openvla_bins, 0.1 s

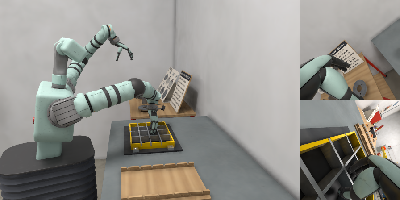R 8 173 1242, -25 95 16, 21 22 -95, 27, tips 13 20 104, 18 59 105, 4 59 105. L -167 -266 1477, 2 96 27, -93 11 -36, 81, tips 13 10 103, 18 -89 104, 3 -90 105. Base. Camera 529, -2 -96 -27

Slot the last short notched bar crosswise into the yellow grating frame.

128 124 127 128 128 128 85 128 128 128 128 128 128 128 128 128 128 128 128 128 128 128 255 128 128 128 128 128 128 128 128 128 128 128 128
